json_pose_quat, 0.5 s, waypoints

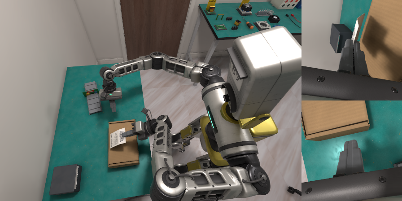R 543 -181 140, -2 50 -87, 100 4 0, 0. L 479 -21 168, 88 3 -47, -47 -1 -88, 0. Base. Camera 403 219 894, -8 -51 -86, -99 10 4
{"right": {"position": [0.543, -0.181, 0.140], "rotation": [0.187, -0.670, -0.696, -0.180], "gripper": 0.000}, "left": {"position": [0.479, -0.021, 0.168], "rotation": [0.370, -0.617, 0.596, -0.356], "gripper": 0.000}, "base": [0.000, 0.000, 0.000]}

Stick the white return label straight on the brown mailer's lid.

{"right": {"position": [0.541, -0.144, 0.137], "rotation": [0.186, -0.672, -0.694, -0.181], "gripper": 0.001}, "left": {"position": [0.474, -0.019, 0.149], "rotation": [0.370, -0.617, 0.597, -0.355]}, "base": [0.001, 0.000, 0.000]}
